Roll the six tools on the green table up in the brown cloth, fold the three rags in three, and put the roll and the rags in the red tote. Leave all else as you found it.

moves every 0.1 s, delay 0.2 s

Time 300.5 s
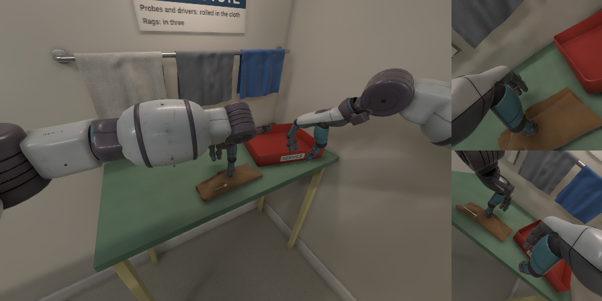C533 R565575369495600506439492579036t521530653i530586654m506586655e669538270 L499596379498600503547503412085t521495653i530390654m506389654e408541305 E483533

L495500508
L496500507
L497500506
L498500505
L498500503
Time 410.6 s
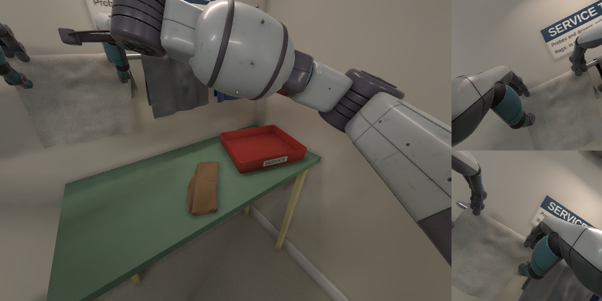C533 R431512378458574553459433561049t521525653i530591655m506598654e574527344 L393510350476574563542566438055t521475653i530409655m505390658e340524220 E483533

R502491496498500499500m500494500 L498483502496500497500
R500489498497500498500m501491499 L497486504496500497500m500504499
R499487500496500497500m501492499 L496488506496500497500
R498484502496500497500 L493490507496500497500
R499484503495500497500e493482498 L491493508496500497500
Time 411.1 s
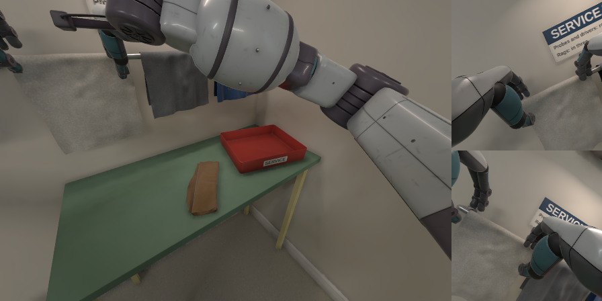C533 R432508376460576550457436563048t521525653i530591655m506594655e573523344 L392503351481580557545558432046t521475653i530409655m506408655e342518224 E483533

R498485504496500497500e492483498 L491496510497500498500
R496487506496500497500e492485499 L491497510497500498500
R495490508496500497500 L492497509
R494494510496500498500 L493498507498500499500
R493495511497500498500 L495499505
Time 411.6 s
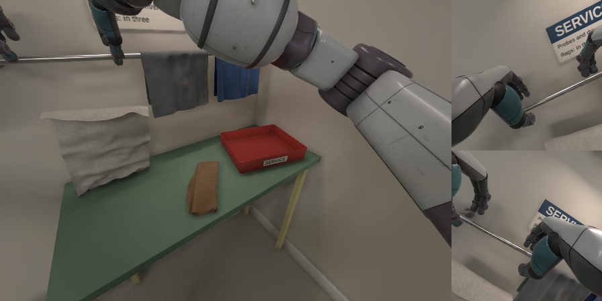C533 R431500378464582544454443568046t521525653i530591655m506592655e569515343 L388499355485585551548552429046t521475653i530409655m506408654e343516227 E483533

R493496511497500498500 L498499503
R494496510498500498500 L499500501500500500500
R495498508498500499500
R497499506
R498500503
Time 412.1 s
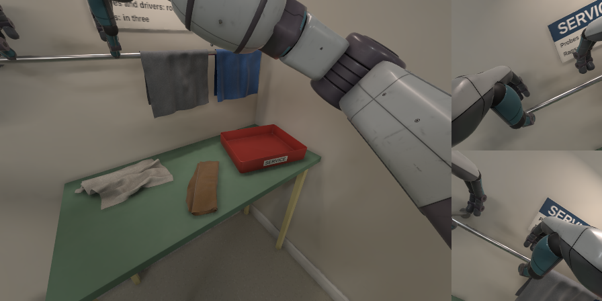C533 R428498383468586539452449571046t521525653i530591655m506592655e564513343 L387499357485586550548550428046t521475653i530409655m506408654e343516228 E483533

hold
hold
hold
R502500497 L502499497e500497498
R505500494 L505499494e499496495
R509499488 L509499488
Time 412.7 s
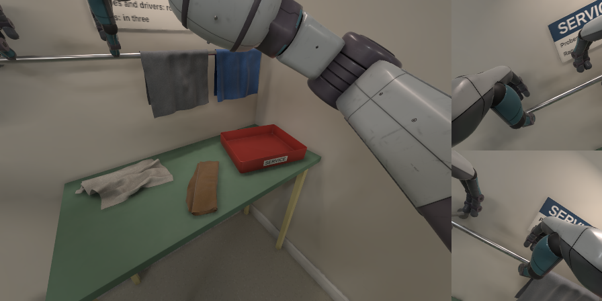C533 R427498384467586539452450572046t521525653i530591655m506592655e564513343 L387499357485585550548550428046t521475653i530409655m506408654e343516228 E483533

R512500482 L512500483
R515500478 L515499479
R517500476t500498500i500502500m500502500e515497498 L517500477t500499500i500503500m500502500
R516504477499500499500e517495497 L517503478499499499500t500496500i500506500m500505500
R515509480498499498500e515500498 L516508481498499499500i500506500m500505500e499499496
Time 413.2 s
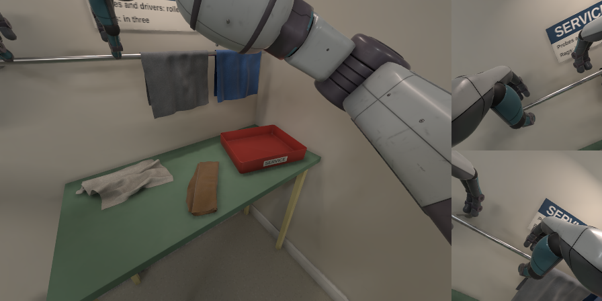C533 R433499376467586539452449572046t521525653i530591655m506592655e570513342 L392499349485585550548551428046t521475653i530409655m506408654e342515224 E483533

R511519486497498497500e512508500 L512519486497499498500t500496500i500506500m500505500e499500495
R508525492497498498500e510510501 L508526492497499498500t500496500m500505500
R505536496496498497500 L505535495496498497500t500496500m500504500
R503539499495497497500 L504539498495498497500t500496500
R503541501495496496500 L504541499495498497500i500502499
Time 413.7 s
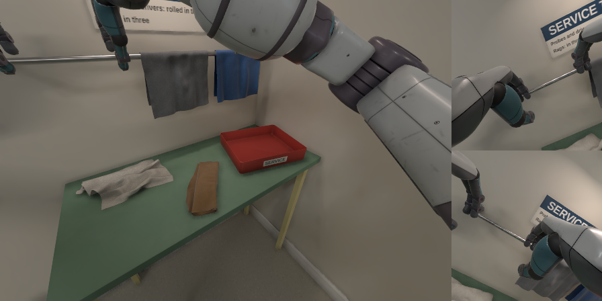C533 R439508368469588536449453572050t521523653i530593655m506593655e577517342 L399508341486587547550547428032t521469653i530418655m506417654e341517222 E483533

R503541501495497496500e510517501 L503541500495498497500t500499500i500500499
R503540500496497497500 L504540500495498496500t500499500
R502539500496497497500 L503540500495498496500i500499501
R501540503495497496500 L502541502495498496500e499510501
R498540506495497496500 L501540504495498497500
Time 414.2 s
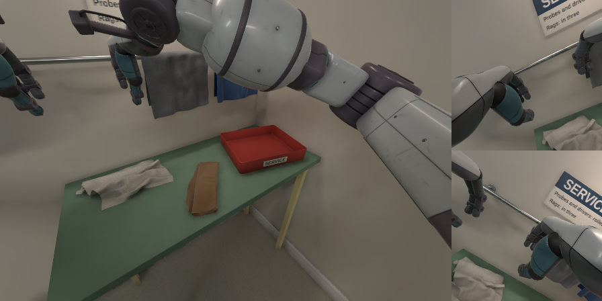C533 R441529368472592527442462572050t521523653i530593655m506593655e581528343 L401529340490591539556538426028t522466653i530418654m506418654e340524223 E483533

R496539509495496495500e500513501 L500537507495498496500
R494537511495496495500 L499537509494498496500
R493536512496497495500 L498537510494498496500
R493538512496497495500 L497538510494498496500
R493537513495497495500 L496537511494498495500e501509507
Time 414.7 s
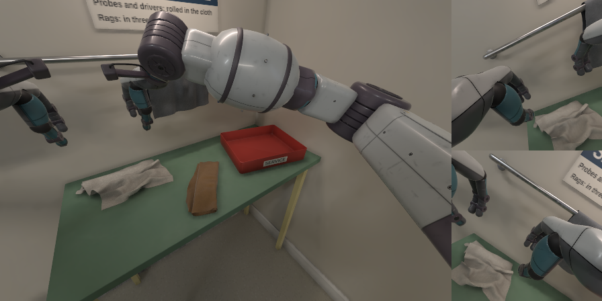C533 R439549371479596517435473571050t521523653i530593655m506593655e579536344 L401549342495595530561527425028t522466653i530418655m506418654e341529226 E483533

R493537512495497495500e491512502 L497537511495498495500e502508506
R493536512496497496500e492511501 L498536511495498496500
R493535513496497496500 L498536510495498496500
R493537512496497495500 L498536510495498496500
R493536512496498496500 L497536510495498496500
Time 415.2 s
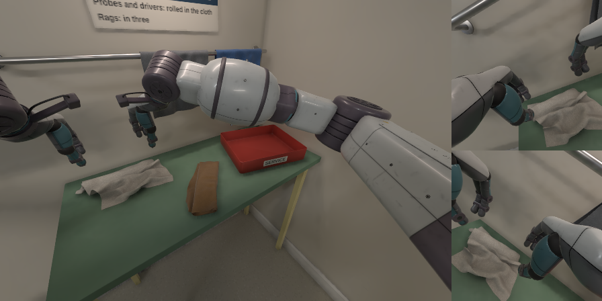C533 R436569377487599508429485569050t521523653i530593655m506593655e574543345 L400569348502598520565514426028t522466653i530418655m506418654e342534230 E483533

R493533511497498497500 L497533509496498497500
R495529509498498497500e492510500 L497529508497499497500
R495524507499499498500e493507500 L498524507
R496521507e495508500 L497521505499500499500
R496518505e496509500 L497518504e501504502
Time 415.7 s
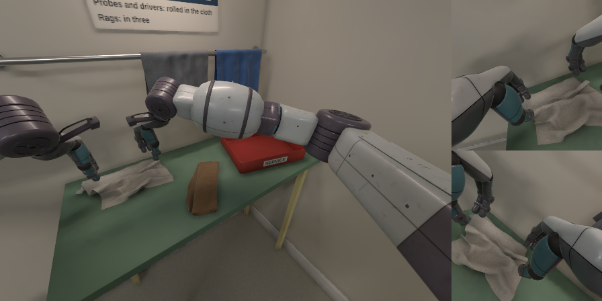C533 R433585382493600501426494567050t521523653i530593655m506593655e569549345 L399585351507599513568504427028t522466653i530418655m506418654e343540233 E483533

R497515505e497507500 L497515503e501502500
R498510503 L498509503
R499506502 L499507501
hold
R499501500
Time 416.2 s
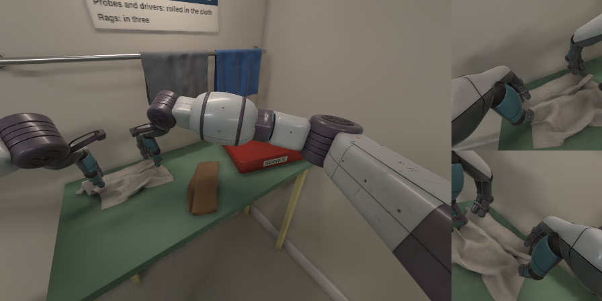C533 R432594385494600501426495567050t521523653i530593655m506593655e567552345 L398593354508599511568503427028t522466653i530418655m506418654e343542234 E483533

hold
hold
R500501500 L500501500
R501503500 L500503500
R500505500 L500506500
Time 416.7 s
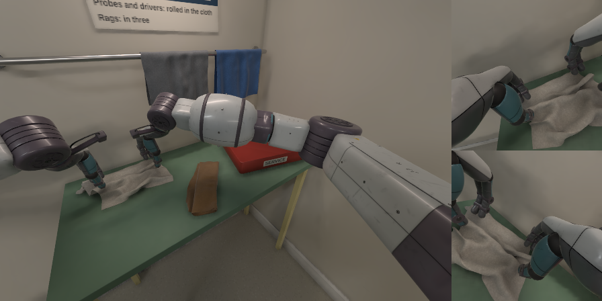C533 R431594385494600501426494567050t521523653i530593655m506593655e567553345 L398594354508599512568503427028t522466653i530418655m506418654e343543234 E483533

R500507500 L500507500
R500509500 L500509500
R500510500 L500510500
R500509500 L500510500
R500509500 L500509500
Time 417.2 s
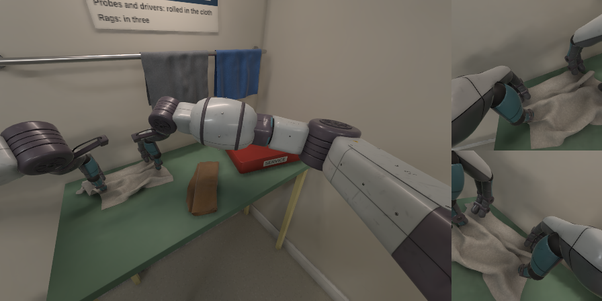C533 R432598385494600501426495567050t521523653i530593655m506593655e567555344 L398598354508599512568503427028t522466653i530418655m506418654e343544234 E483533

R500508500 L500508500
R500507500 L500506500
R500505500 L500505500
R500504500 L500504500
L500503500
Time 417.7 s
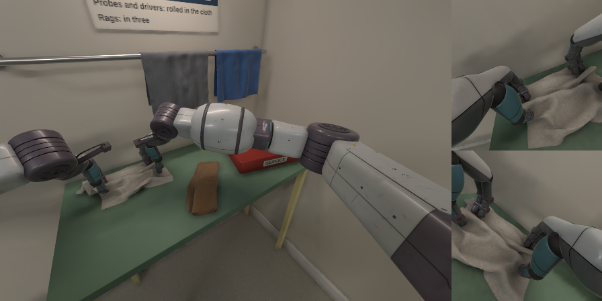C533 R432602385494600501426495567050t521523653i530593655m506593655e567557344 L398602354508599512568503427028t522466653i530418655m506418654e343546234 E483533

R500502500 L500502500
hold
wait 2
Rt500502500i500499500m500499500 Lt500499500i500501500m500501500
Rt501505500i500497500m500498500
R500502501t501509499i500495499m500497499
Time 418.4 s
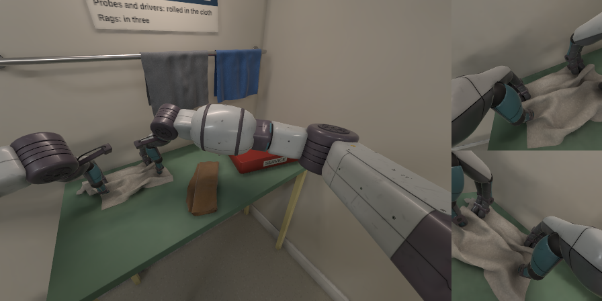C533 R432603385494600501426495567050t521523653i530593655m506593655e567558344 L398603354508599512568503427027t522466653i530419655m506418654e343547234 E483533

Rt501510499i500494499m500496499
Rt500508499i500495499 Lt500499500i500502500
R499501500i500496500m500497500 Lt500495499i500505499m500501500
R499501501t500504500i500497500m500497500 Lt500492498i500507498m500503499
Ri500497500m500497500 Lt500491498i500506498m500504499
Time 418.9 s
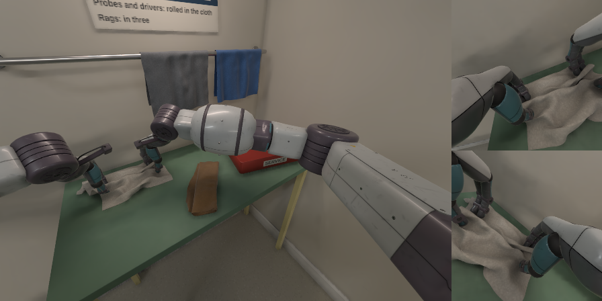C533 R431603385494600501426495567032t522534652i530585654m506588654e567558344 L398603354508599512568503427023t522464653i530421655m506419654e343547234 E483533

R499500501t500504500i500497500m500497500
R498500501i500497500m500497500 L499501501i500502500
R498500502t500503499i500497500m500497500 Lt500498500m500501500
Rt500503500i500497500m500497500 Lt500498500i500502500m500501500
R499500501t500503500i500497500m500497500 Lt500498500m500502500
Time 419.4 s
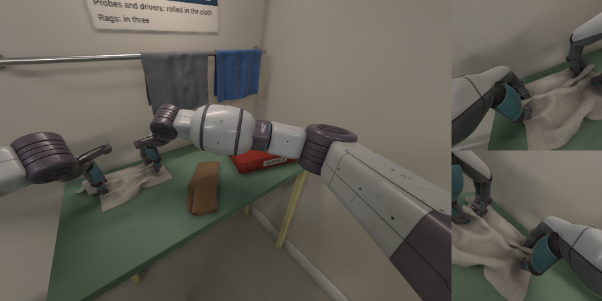C533 R431603386494600501426495567023t522539652i530581654m506584654e566558344 L398603354508599512568503427009t522455651i530428653m506423653e343547234 E483533

R499500501t500503500i500497500m500497500 Lt500498500i500502500m500502500
R499500501t500503499i500497499m500497499 Lt500498500i500502500m500502500
R499500501t500503499i500497499 Lt500498500i500502500m500502500
R499500501m500498500 Lt500498500i500502500m500502500
R499500501t500502500 Li500502500m500502500
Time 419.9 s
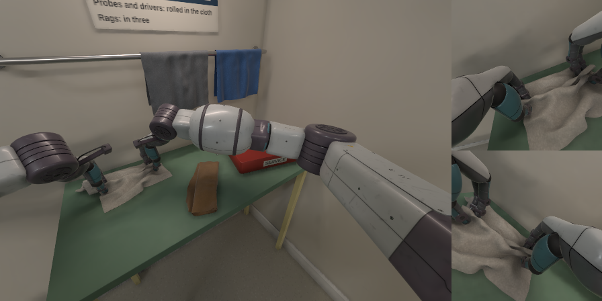C533 R430603387494600501426495567014t522544651i530576653m506579653e565558344 L398603354508599512568503427003t522452651i530431653m506426653e343547234 E483533

R499500501 Lt500497499i500503499m500502500
R499500501i500498500m500499500 Lt500498499
R499500501t500502500m500499500 L500500501t500497499m500502500
R499500501i500498500m500498500
R499500502i500498500
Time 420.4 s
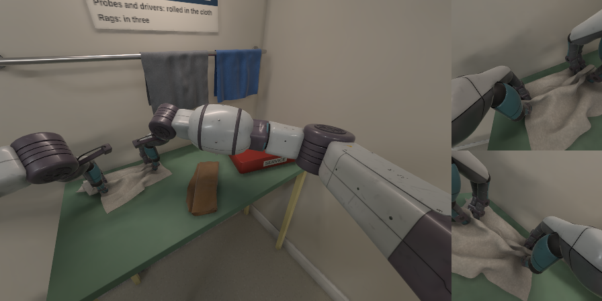C533 R430603387494600501426495567011t522545651i530575653m506577653e565558344 L398603354508599512568503427001t522452651i530432653m506428654e343547235 E483533

R498500502t500502500i500498500m500498500
Rt500503500i500498500e499496501 L499500500
Rt500503499i500498500m500498500
R499500501t500503499i500497500
Rm500498500 Li499503499
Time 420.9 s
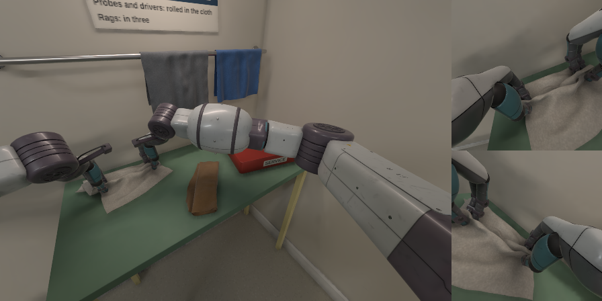C533 R429602388494600501426494567006t522547651i530573653m506575653e564556344 L397602354508599512568503427000t522451651i530432653m506429654e343547234 E483533

Rt500502500
R499501500t500503499i500498499
Ri500497499m500498499 Lt500496499
hold
Rm500499500
hold
hold
R500500500
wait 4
R500499500 L500498500e501495502
R500497499 L501496500
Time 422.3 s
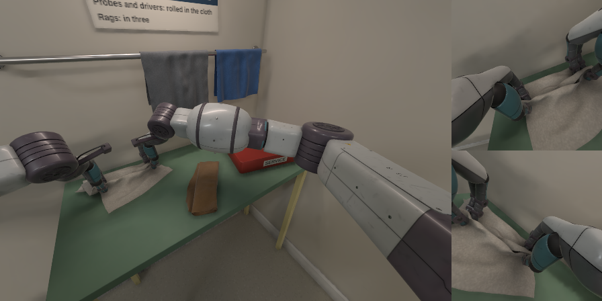C533 R429602388494600501426494567004t521548651i530571653m506573654e564556344 L397602354508599512568503427000t522451651i529432653m506429654e343547234 E483533

R501493499 L501493499
R502491498 L501492498
R502488498 L501488497
R502487498 L502486497
R502485498 L502486498
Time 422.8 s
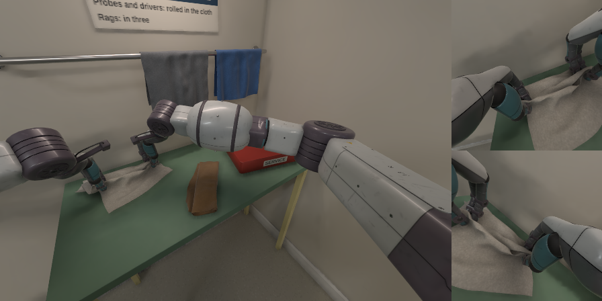C533 R429599387494600501426494567003t522548651i530571653m506573654e564555345 L398599354508599512568503427000t522451651i529432653m506429654e343545234 E483533

R502486498 L502487498
R501488498 L501489498
R501491498 L501490498
R501493499 L501493499
R501496499 L501496499
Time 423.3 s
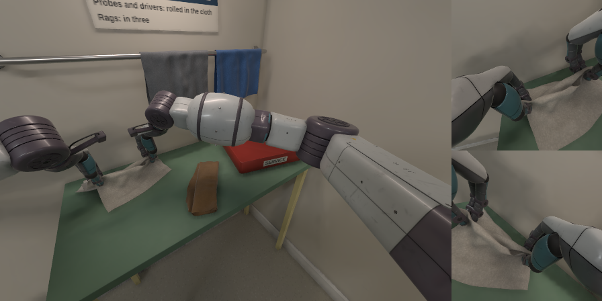C533 R430592386494600501426494567003t522548651i530571653m506573654e565552345 L399592352508599512568503427000t522451651i529432653m506429654e343543234 E483533

R500498500 L500498500
hold
hold
hold
hold
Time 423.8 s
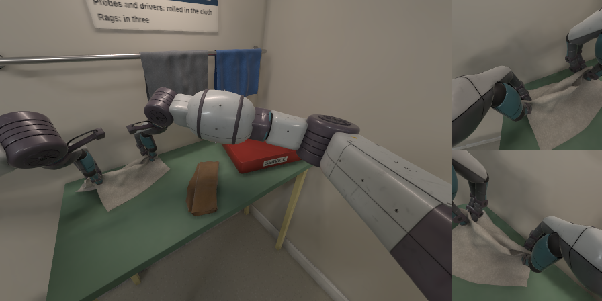C533 R430591386494600501426494567003t522548651i530571653m506573654e565552345 L399591352508599512568503427000t521451651i529432653m506429654e343542234 E483533

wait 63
R501497499 L501497499
R502493498 L501493498501500501500
R503486496500501501500e504491500 L502486497501499501500e499492500
R504480495e506488501 L503481495501499501500e501490499
R505474494500501501500e506487501 L504475494501499501500e501489499
R506473492500501501500e507488500 L504472493502499501500e499490498
R505470492501502502500e507487500 L505470493502499501500e500489499
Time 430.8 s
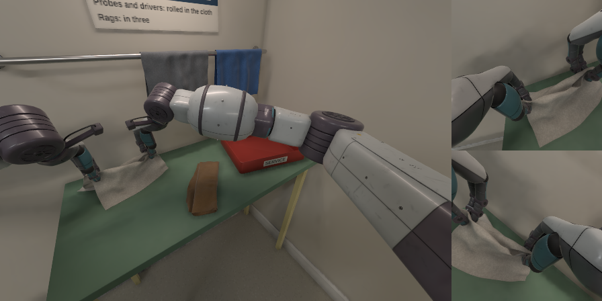C533 R431586385493600502427494568003t522548651i530571653m506573654e567549345 L400586351507599513569505427000t521451651i529432653m506429654e343540233 E483533

R506470492e507486500 L505471493501499501500e500490500
R507471492501501501500e506486500 L505471493501499501500e500490500
R507471493500502501500e506486500 L505471494502500501500e501489499
R507470492500502502500e508486499 L506471494502500501500
R508471491501502502500 L506472493501501501500
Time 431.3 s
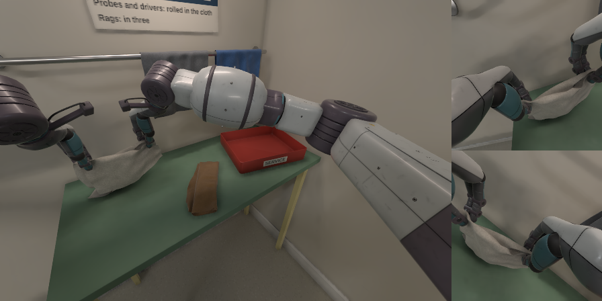C533 R434570380490599504429490569003t522548651i530571653m506573654e571541345 L402570347505598517570509429000t521451651i529432653m506429654e342533233 E483533

R510472490502503501500 L508472493501502502500
R511473490502503501500 L508472492502502502500
R511472489501503501500 L509472493502503502500
R512472489501503501500 L508472493501503501500
R512472489501503501500e509485498 L509472493501503501500e501487499
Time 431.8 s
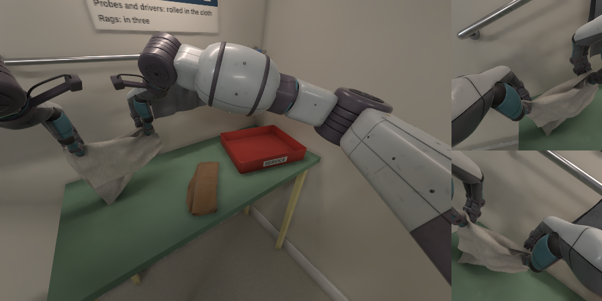C533 R438557376487599506432487572003t521548651i530571653m506573654e575536345 L405557344503598520568513428000t521451651i529432653m506429653e343530233 E483533

R512472489502503501500e511482497 L509472492502503501500e501486498
R512471489502503501500 L509472492502503502500
R512472488502503501500 L508472493501503502500
R512474490501503501500 L508474493501503501500
R511476491501503501500 L508475494501503501500
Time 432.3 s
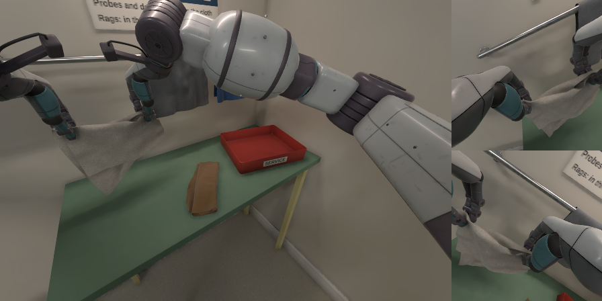C533 R445540370485598511437482576003t521548651i530571653m506573654e580527343 L410541340501597524563518424000t521451651i529432653m506430653e343523233 E483533

R508479492501502501500 L507479495501503501500
R506484493501502501500 L505484496501502501500e502491500
R504491496e504492498 L502491497
R502496498 L501496499
hold
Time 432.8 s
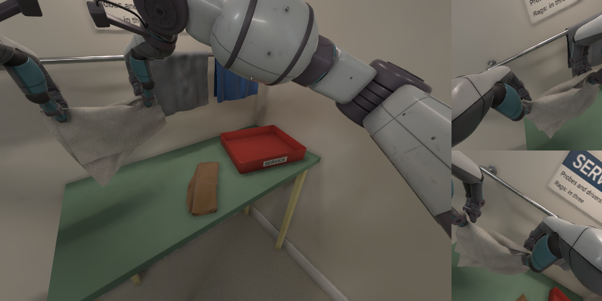C533 R450529365483598513441479578003t521548651i530571653m506573654e583522342 L413530337500597525559520422000t521451651i529432653m506430653e344518233 E483533

hold
hold
L500499500
hold
hold
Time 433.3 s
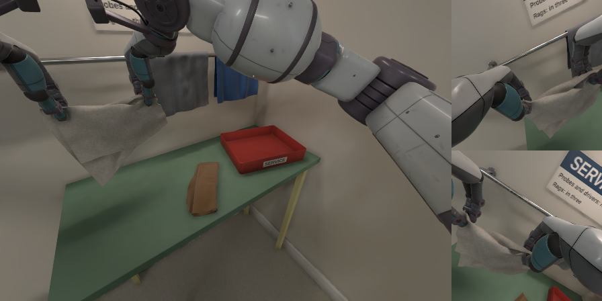C533 R450530365483598513441479578003t521548651i530571653m506573654e583522342 L413530337500597525559520422000t521451651i529432653m506430653e344518233 E483533

hold
hold
hold
hold
hold
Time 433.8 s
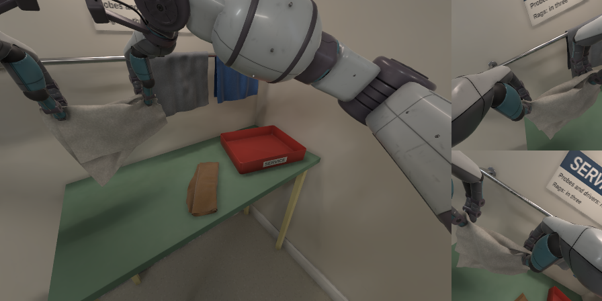C533 R450530365483598513441479578003t521548651i530571653m506573654e583522342 L413530337500597525559520422000t521451651i529432653m506430653e344518233 E483533

hold
hold
R498503500 L498502500500501500500
R496506500 L496506500
R493512500499501499500 L492512501
R490518500 L489518502499501499500
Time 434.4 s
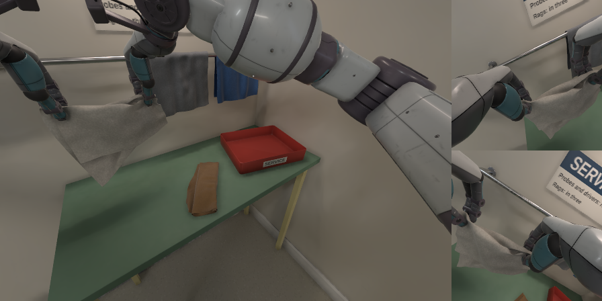C533 R450530365483598513441479578003t521548651i530571653m506573654e583523342 L413530337500597525558520421000t521451651i529432653m506430653e344519232 E483533

R488523500498502499500 L485523502498502498500
R486526500498502499500 L484526502498502498500
R485526500498502499500e488507503 L483527502498501499500
R486527499499501498500e487507503 L484527502498502499500
R489525498499501498500e489510503 L487526500
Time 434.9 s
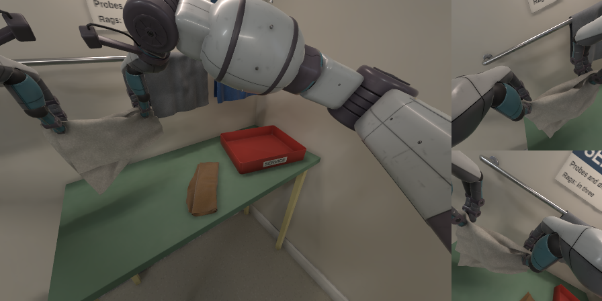C533 R445540365485598511443482580003t521548651i530571653m506573654e578526343 L407540338503597523557517420000t521451651i529432653m506430653e341524227 E483533

R492525496498502499500e492510502 L490524497499501498500
R497522493 L496522493499501498500
R502520489499501499500 L501521490499501499500
R506520486498500499500 L506521486
R508520485 L508519485498500499500
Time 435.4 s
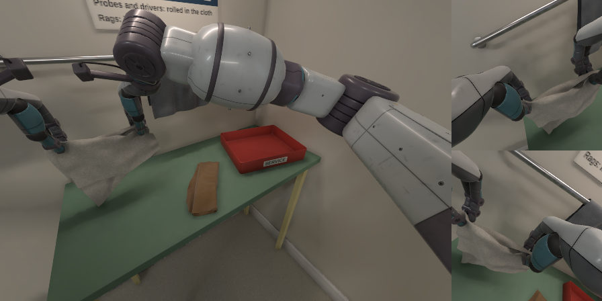C533 R440552363488599509445486582003t521548651i530571653m506573654e574530344 L402552337506598520556514418000t521451651i529432653m506430653e339530220 E483533

R510519484499500499500 L510519484
R510518484499500499500 L510519484498500499500e499502493
R510519484498500499500e509506499 L510518484e499501492
R510519484 L510517484499500499500
R510517483498500499500 L510518484498500499500
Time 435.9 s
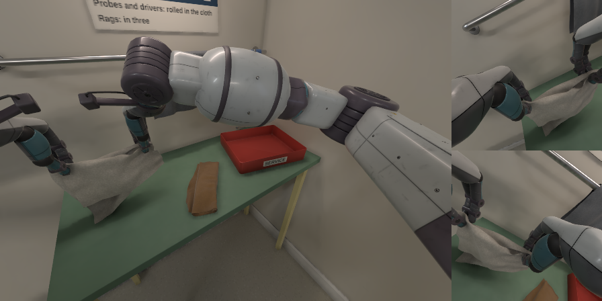C533 R444562355489599507445488583003t521548651i530571653m506573654e577536344 L406563329507598518556511418000t521451651i529432653m506430653e338533215 E483533

R510519484 L510519484498500499500
R510519485498500498500 L510519485498500499500
R509519486 L508519486498500499500
R506516489 L506517489498500499500
R504515493498500499500 L504515493498500499500
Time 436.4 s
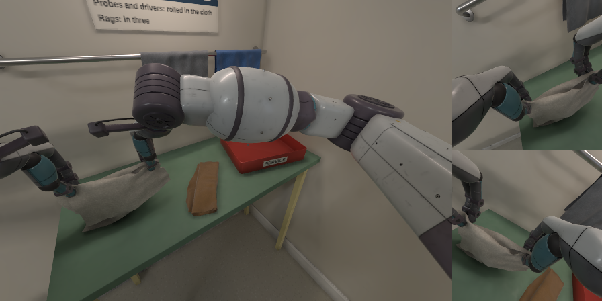C533 R450573346491600504445492583003t521548651i530571653m506573654e582541343 L412573320508598515556508417000t521451651i529432653m506430653e337536211 E483533

R501513498497500498500e499503500 L501514499498500499500
R498512503e499502501 L498512503498500498500
R495511507498499499500 L495512507e500502500
R494512509498500499500 L494511509499500499500e499501500
R492510511499500499500 L493510511499500499500
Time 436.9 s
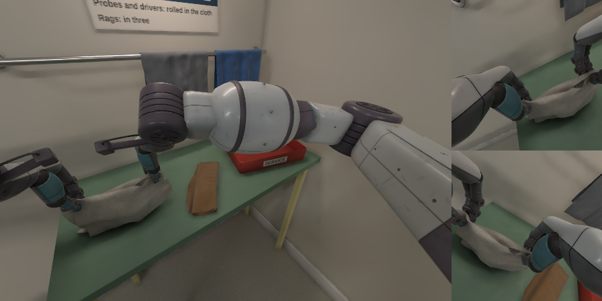C533 R451579344493600501444495583003t521548651i530571653m506573654e582543343 L413580318510599512556504417000t521451651i529432653m506430653e337538211 E483533

R491511512499500499500 L492511512
R491511513 L491512513499500499500
R491512514499500500500 L490512514
R491511514499500500500 L490511514499500500500
R491511514 L490511513499500500500
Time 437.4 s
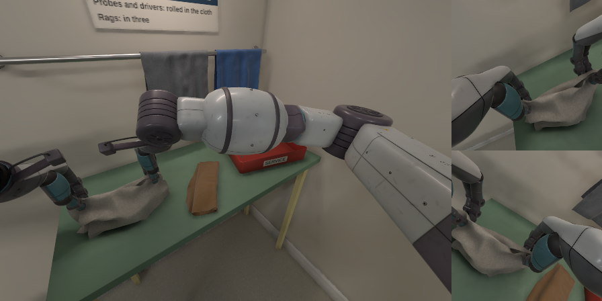C533 R446586350495600498444499583003t521548651i530571653m506573654e578547344 L409586324513599510556501417000t521451651i529432653m506430653e338540212 E483533

R491511513500500500500 L491511513
R491511512e492501501 L492511512
R492511512e493503500 L492511512500500500500
R492510512500500500500e493504500 L492511511
R492510512 L492510511
